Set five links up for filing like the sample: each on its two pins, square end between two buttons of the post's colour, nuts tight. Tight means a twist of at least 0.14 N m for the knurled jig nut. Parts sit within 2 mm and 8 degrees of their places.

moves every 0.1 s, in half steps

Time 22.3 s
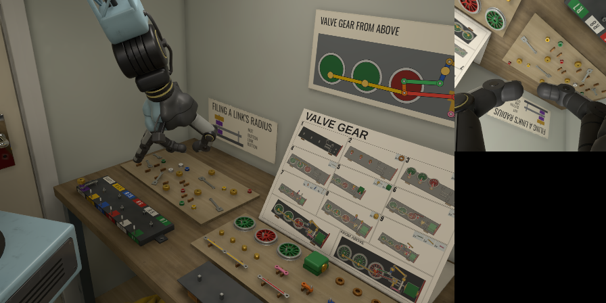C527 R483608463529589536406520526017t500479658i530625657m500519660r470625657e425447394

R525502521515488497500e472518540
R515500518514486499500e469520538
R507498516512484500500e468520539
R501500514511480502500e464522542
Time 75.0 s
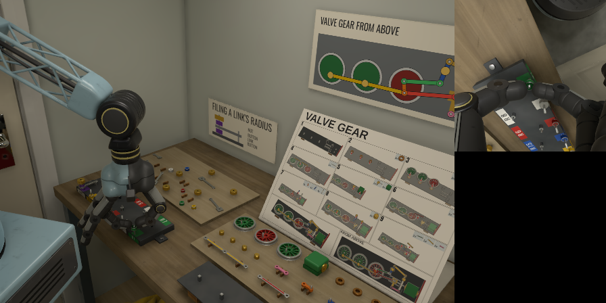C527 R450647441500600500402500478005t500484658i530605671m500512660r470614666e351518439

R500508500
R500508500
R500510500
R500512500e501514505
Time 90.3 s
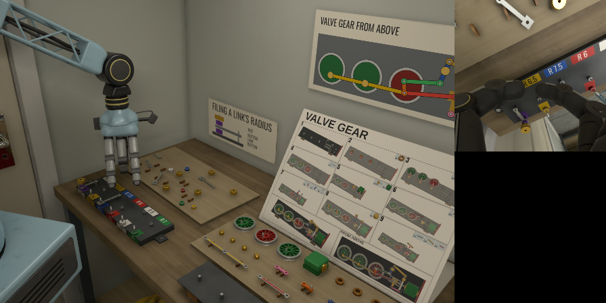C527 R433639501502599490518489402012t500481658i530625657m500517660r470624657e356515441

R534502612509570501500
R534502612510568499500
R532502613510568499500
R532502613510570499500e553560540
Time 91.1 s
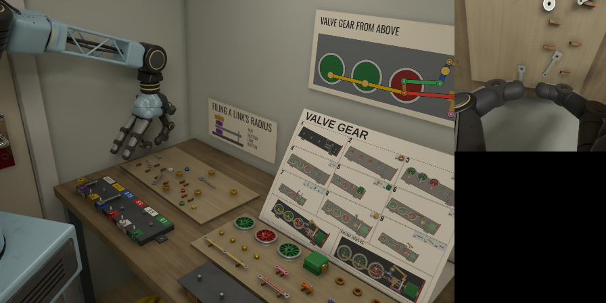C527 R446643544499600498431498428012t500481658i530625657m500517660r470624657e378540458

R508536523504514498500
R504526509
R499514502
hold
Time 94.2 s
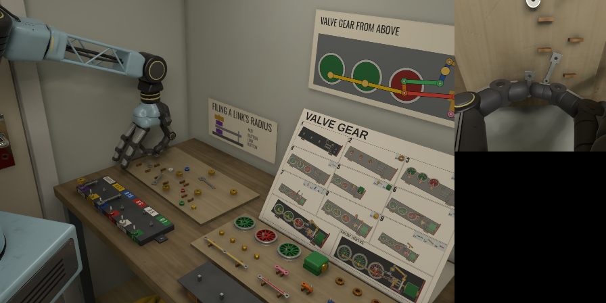C527 R445648542499600500420499439000t500487658i530614665m500509660r470614665e374540457

R486450385495564504500i500492505r500492505
R484468375496568507500i500492505r500492505e434450459
R483486370496570507500i500492504r500492504
R485494371496570507500
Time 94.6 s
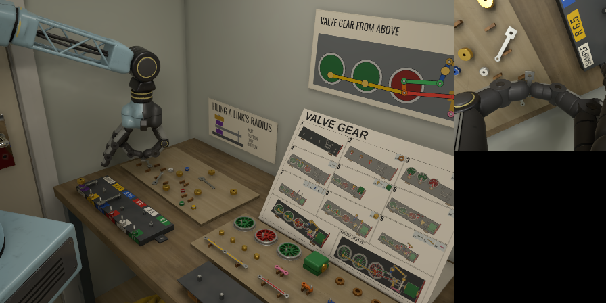C527 R441639514494600501401494489000t500487658i530603672m500509660r470603672e360527448

R485500371498570508500
R483500370498570508500e456466461
R483500370499568506500e456470461
R484500375499566506500e464468463
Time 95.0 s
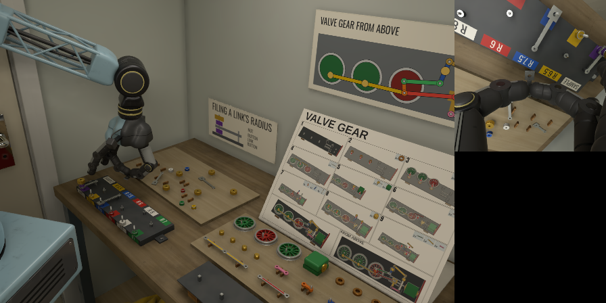C527 R437639486490599506409488539000t500487658i530600673m500509660r470600673e351519439

R486502388501562505500e469472466
R488506405500552504500e475480472
R490514434499534502500e484492484
R497520461499520502500e492504498
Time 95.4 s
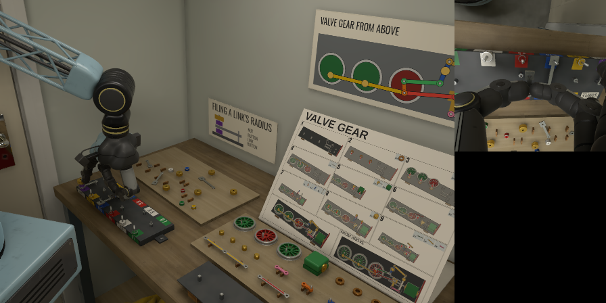C527 R435641466490599511430485570000t500487658i530600673m500509660r470600673e345514433

R500516484
R499510495
R498506499
hold
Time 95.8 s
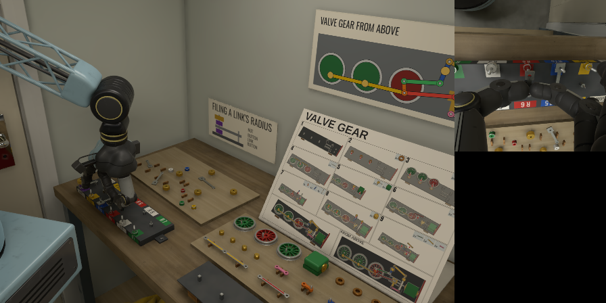C527 R435643464489599512433484572000t500487658i530600673m500509660r470600673e345516434

R502500501
hold
hold
hold
R500502500t500505497i500499501m500492496r500499501
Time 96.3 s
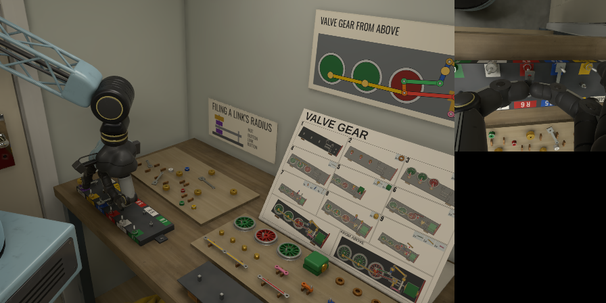C527 R435643464489599511433484572000t500487658i530600673m500509660r470600673e345516434

R500506500t500506497i500498502m500491495r500498502
R500510500i500496502r500496502
R502510501r500496502
R502508501i500497501
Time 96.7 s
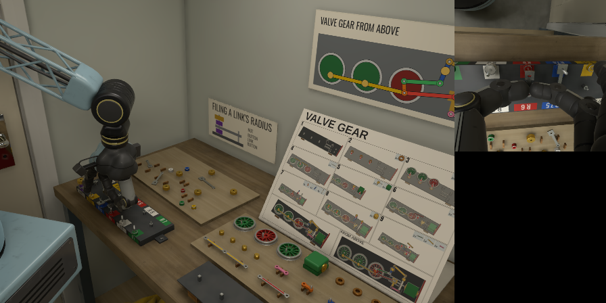C527 R435645464489599511433485572000t500487658i530596676m500509660r470596676e345517435

R500508500
R500510500
R500510500
R500510500
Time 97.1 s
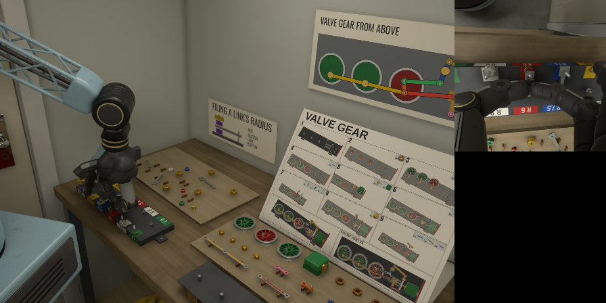C527 R435647464489599511433484572000t500487658i530596676m500509660r470595676e346518436

R500510500
R500510500
R500508500
R500506500
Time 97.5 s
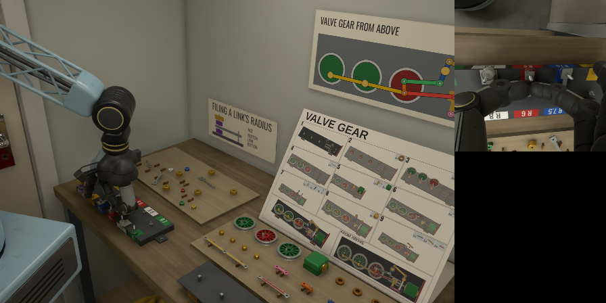C527 R435649464489599511433484572000t500487658i530596676m500509660r470595676e346520436

hold
hold
Ri500499501r500499500
Rt500503499m500496498
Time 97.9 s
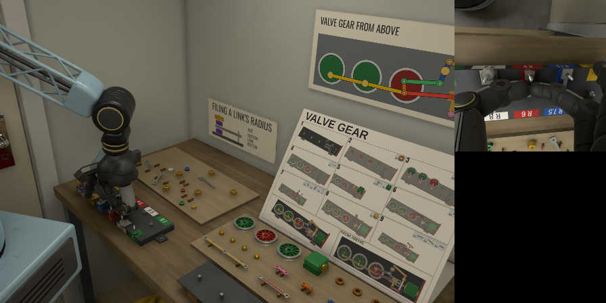C527 R435649464489599511433484572000t500487658i530595676m500509660r470595676e346520436

Rt500499500i500500499m500499500r500501500
Ri500500499m500501500r500501500
hold
Rt500497500i500510495m500504500r500509495
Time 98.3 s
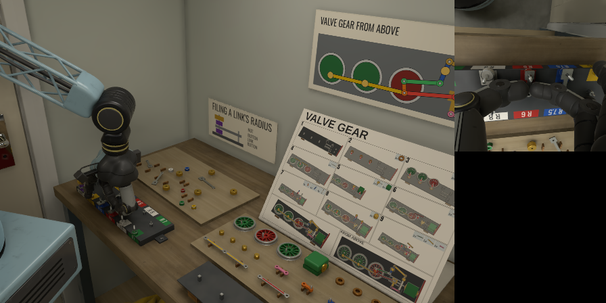C527 R435650464489599511433484572000t500486658i530595675m500509660r470596676e346520436

Rt500494500i500515492m500507500r500517491
Rt500495500i500521488r500517490
Rt500497500r500516489
Ri500511492r500512491
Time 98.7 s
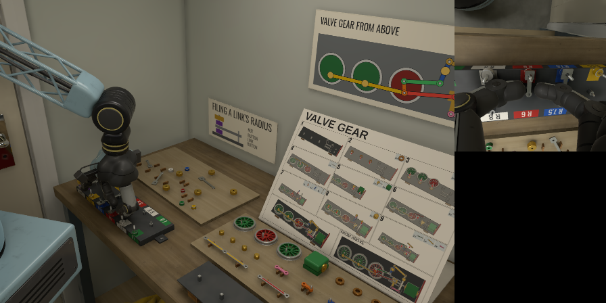C527 R435650464489599511433484572011t500481658i530615664m500516660r470614666e346520436

Ri500509493r500510492
hold
Rr500502498
R500492500i500501499r500503497e495500497
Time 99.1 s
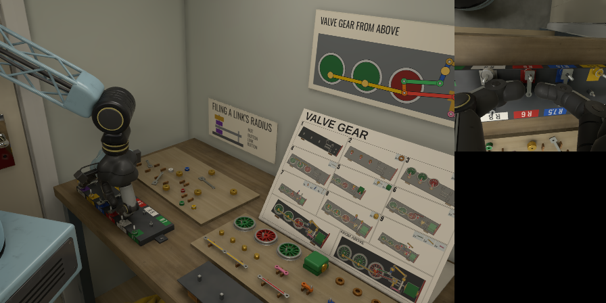C527 R435649464489599511433484572012t500481658i530624657m500516660r470622660e346520436

R502480501e495492493
R503470515500492500500r500504496e501484494
R505466535500478500500e507484500
R509474565498458499500e518498513
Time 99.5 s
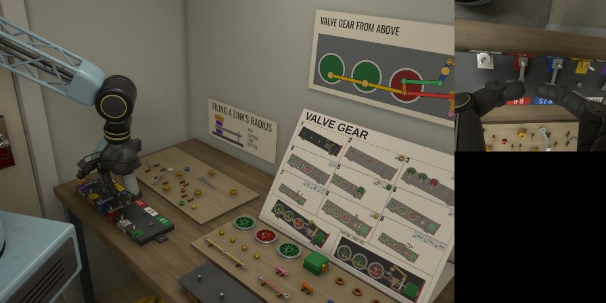C527 R435643470489599510425485564012t500481658i530624657m500516660r470622660e346517435

R513486593498440499500r500504496e531512527
R514496612499430497500r500503497e537526535
R514500619499426497500e540534539
R511500620499424497500e546534540
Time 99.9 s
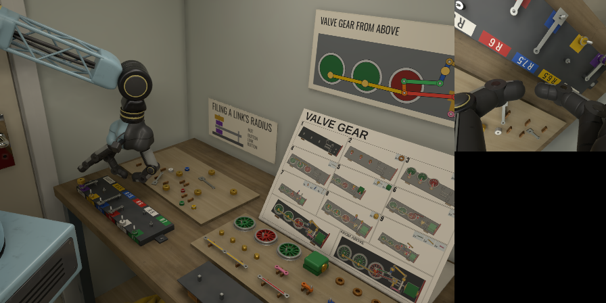C527 R438642490487599503404487525012t500481658i530624657m500516660r470621660e353522442

R513500621501424498500e551530539
R515500622503424499500e554532538
R514500619504424498500r500503497e554538538
R512504611504430498500
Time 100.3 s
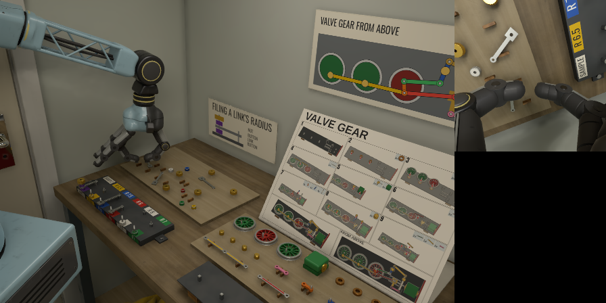C527 R441642516489599495406488468012t500481658i530624657m500516660r470621660e365530451

R509510600503438499500
R509518577504452500500r500503497
R507526548504470500500
R503526523503486499500
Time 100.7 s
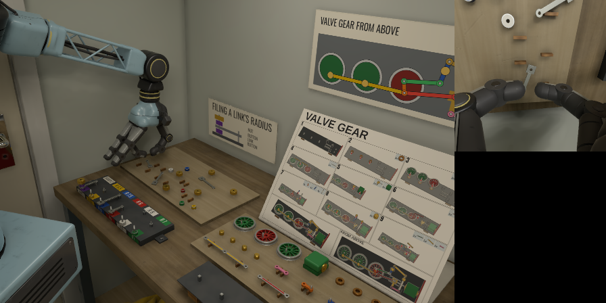C527 R442646533492599492425489435012t500481658i530624657m500516660r470619662e375538457

R500520507503496499500r500503497
R500512500
Rr500503497
R500500500r500507494
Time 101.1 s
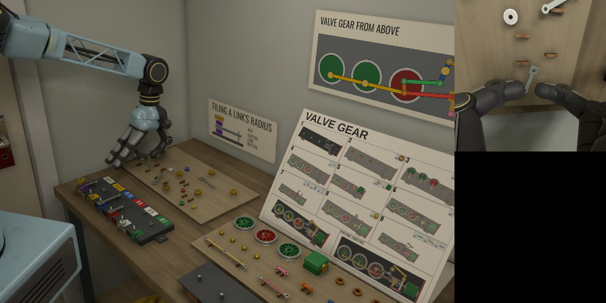C527 R442649534493600493425490434012t500481658i530624657m500516660r470617663e375539457

hold
Rr500508493
R501506498r500503497
R500514500500498500500
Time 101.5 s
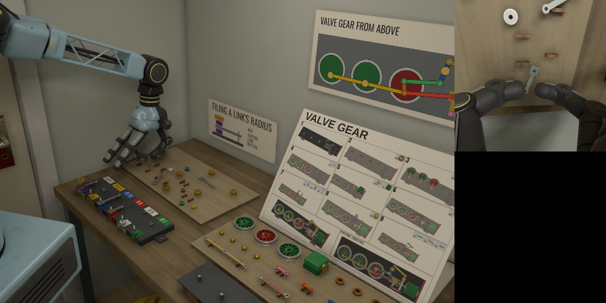C527 R442650534493600493425490434012t500481658i530624657m500516660r470625657e375540457

R500520500
R500520500
R500516500
R500512500
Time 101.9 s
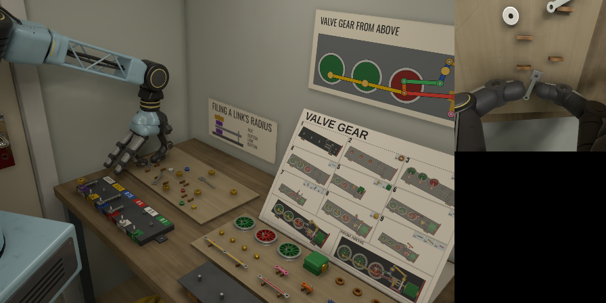C527 R442653534493600493426490434011t500481657i530624657m500516660r470625657e376542458

R500508500
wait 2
Rm500499500
Rt500502501m500496500
Rt500504501m500495500
Rm500495500
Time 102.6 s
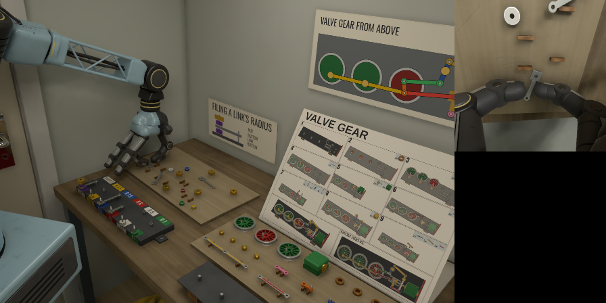C527 R443653534493600494426491434007t500483657i530624657m500513660r470625657e376542458

Rt500504501m500494500
Rt500503501m500495500
Rt500503501
R498494496t500504501m500499500
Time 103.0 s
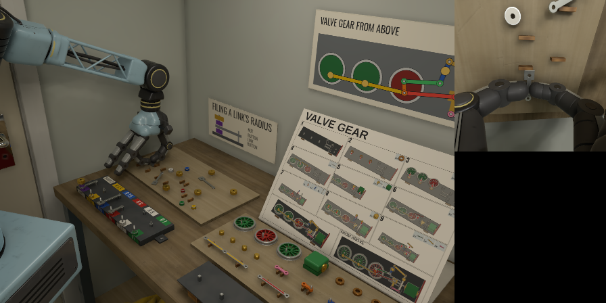C527 R443653534493600494426491434000t500486657i530624657m500508661r470625657e376542458

R498478496t500500499m500497498r500499501
R493456489500510500500t500501498i500494505m500494496r500493506
R487438474500524500500i500493506
R474442453499542502500t500503499i500492506m500494497r500492506
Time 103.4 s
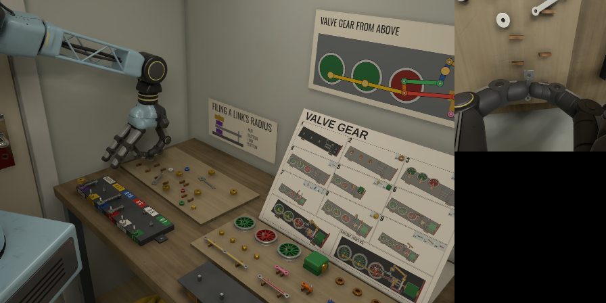C527 R441645531492600494420491440000t500485658i530620661m500508660r470620661e372536456

R465458433499558502500i500492506r500492506e439458465
R458478420499570502500i500492506r500492506e427468458
R455490414497576501500t500503498i500492505r500492505
R455498414497576501500i500492505r500492505
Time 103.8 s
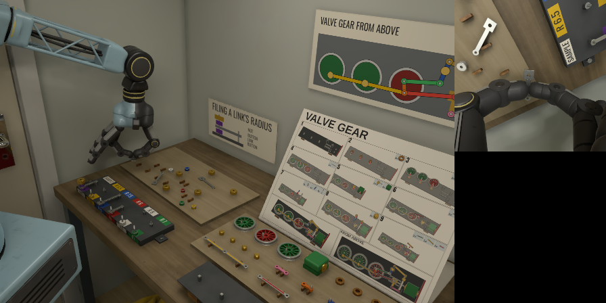C527 R433639515489599499402489485000t500486658i530611668m500508661r470610668e358527447

R455500414499576502500i500492505r500493504
R453500413498576503500i500492504r500492504
R453500413498576503500e431480444
R457502419497572501500
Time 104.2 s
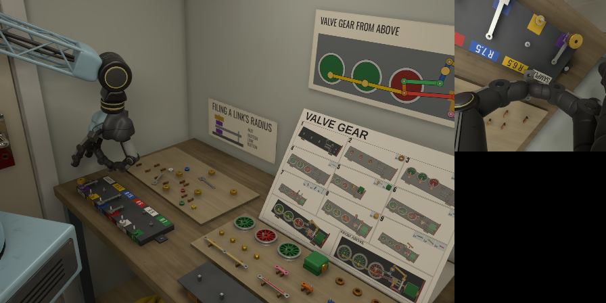C527 R423639497488599506410487541000t500486658i530600673m500508661r470601673e343522435

R461504429498564499500
R471510446499548502500
R483516465499530502500
R493518484498514499500
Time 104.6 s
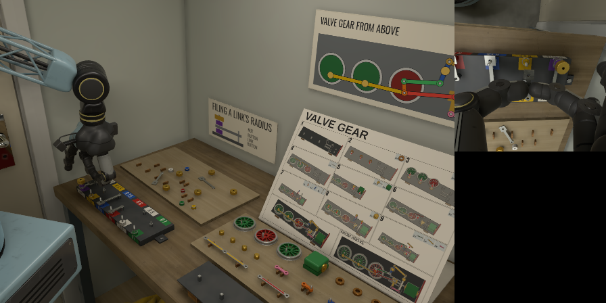C527 R417641485491599510431486571000t500486658i530600673m500508661r470600673e334520426

R497514494498504499500
R499508497
hold
hold
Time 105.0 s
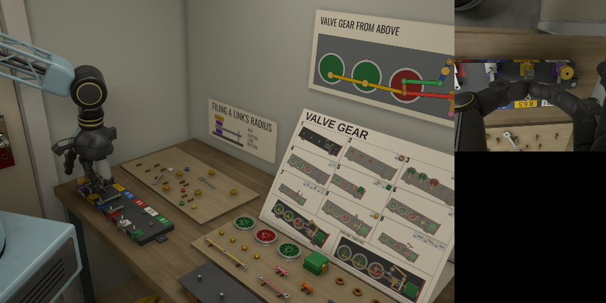C527 R416643484491599509433487573000t500486658i530600673m500508661r470600673e333521426

hold
R501504503t500505498i500499501m500491495r500499501
R501508503t500505497i500498502m500490494r500497502
R499510502500498500500i500496502r500496502e496512502
R500510500t500506497r500496502
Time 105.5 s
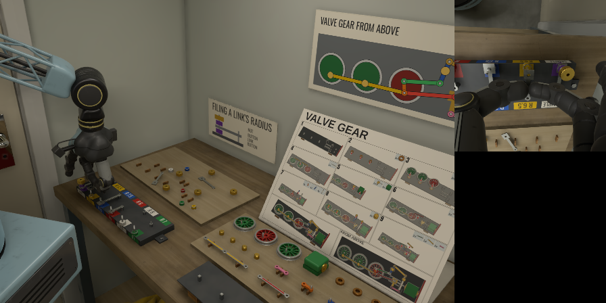C527 R416645484491599509432487572000t500486658i530598675m500507661r470598675e333522427

R500510500i500497501
R500510500
R500510500
R500510500
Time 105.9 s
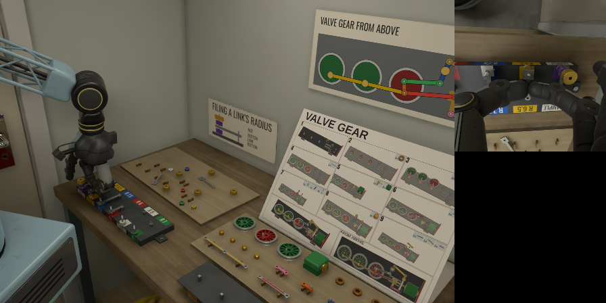C527 R416647484491599509432487572000t500486658i530595676m500507661r470595676e333524427

R502510501
R500510500
R500508500
hold
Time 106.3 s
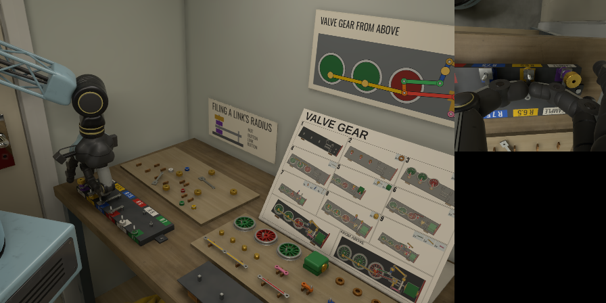C527 R416649484491599509432487572000t500486658i530595676m500507661r470595676e334525428

hold
Rr500499500
Rt500503499m500495498
Rt500499500m500500501r500501500
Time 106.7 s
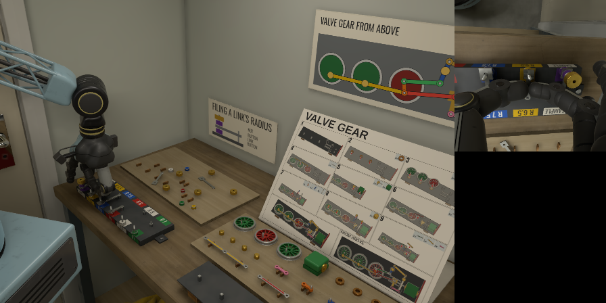C527 R416649484491599509432487572000t500486658i530595676m500507661r470594676e334525428

Rm500501500r500501500
Rt500499500
Rt500496500i500513493m500506499r500513493
Rt500494499i500517491m500509499r500517491
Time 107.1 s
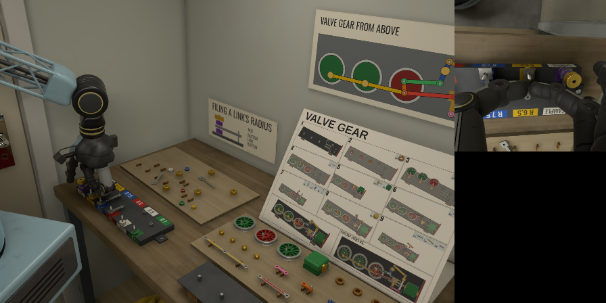C527 R416649485491599509432487572000t500485658i530596676m500508661r470596676e334525428

Rt500495499i500517490r500520488
Rt500498500i500515490r500515489
Rt500501500i500513490r500509492
Rr500507493
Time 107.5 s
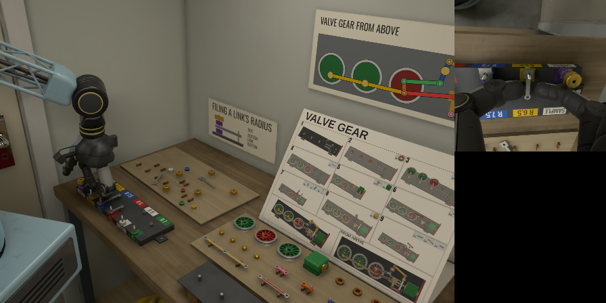C527 R416649485491599509432487572013t500480658i530619662m500517660r470619662e334525428

Rr500505495
Ri500502498r500504497
R509494505501496498500
R521482512501488498500i500501499
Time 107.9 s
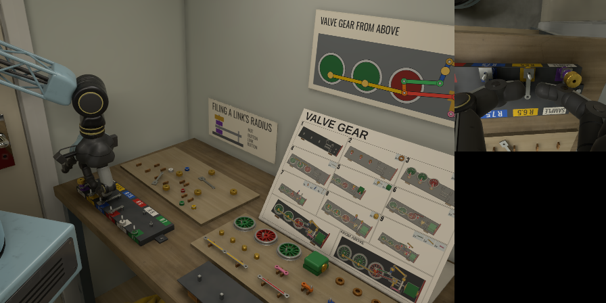C527 R416649485491599509432487572012t500481658i530624658m500517660r470624657e334525428

R547474527503472495500e524502523
R573474545505456491500
R593482559506444490500
R605492566509438489500
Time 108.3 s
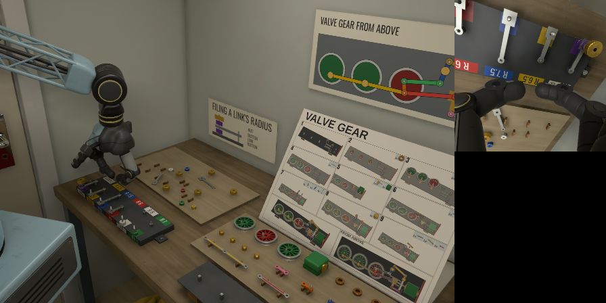C527 R430644494494599510412490547012t500481658i530624657m500517660r470625657e343526436

R604498560509440489500e571526557
R593504554510446490500
R568510542511458493500
R545516526507474495500
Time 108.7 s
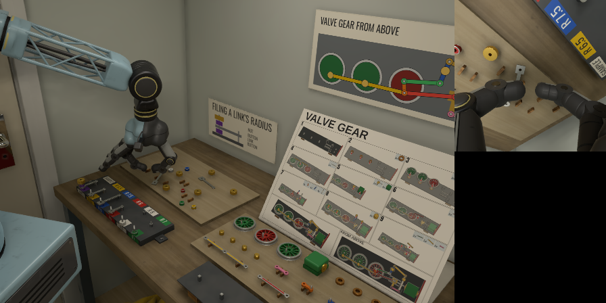C527 R450644505496599515401495509012t500481658i530624657m500517660r470625657e358530447

R522516513504488498500
R507514504
R500508500
hold
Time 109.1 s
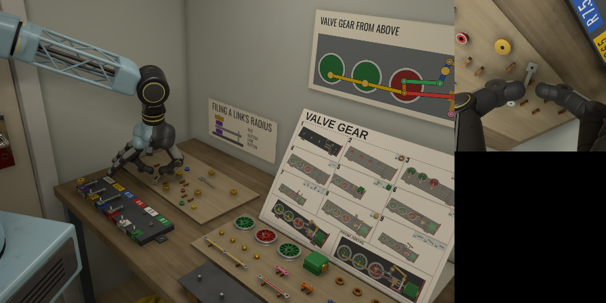C527 R453647507496599516400495503012t500481658i530624657m500517660r470625657e360533449

hold
hold
R501508498
R503516499500498500500
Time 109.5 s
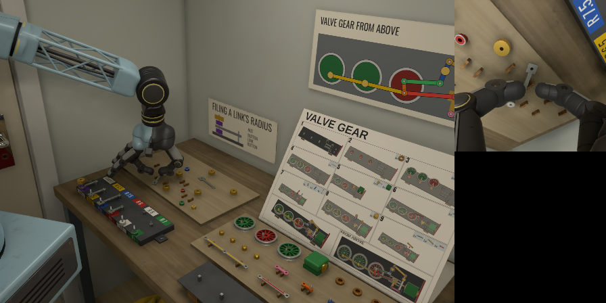C527 R453648507496599516400496503012t500481658i530624657m500517660r470625657e360533450

R503520499
R500518500
R500514500
R500508500
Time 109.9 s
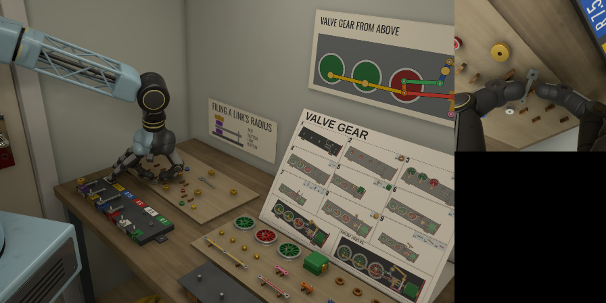C527 R453652507496599516400496503012t500481658i530624657m500517660r470625657e361535450

R501504498
hold
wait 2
Rt500503500m500497500
Rt500505500m500495500
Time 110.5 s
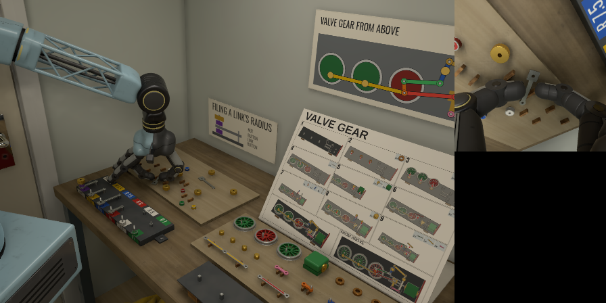C527 R453652507496599516400496503009t500483658i530624657m500515660r470625657e361535450

Rm500495500
Rt500504500m500495500
Rt500504500m500495500
Rm500495500
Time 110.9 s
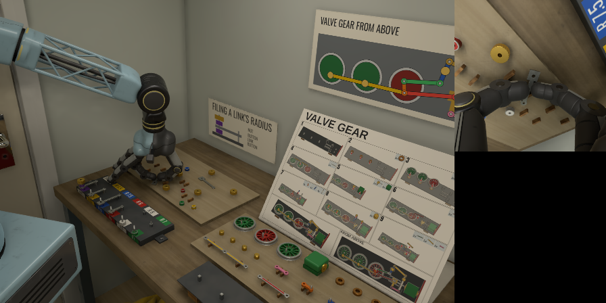C527 R453652507496599516400496503001t500487658i530624657m500511661r470625657e361535450

R501490491500504500500t500499500m500498499
R500474477499510502500t500501498i500496503m500496496r500496504e487486490
R501458447497518505500t500503498i500493506m500494497r500493506
R501446410493530508500i500492506m500495498r500493506
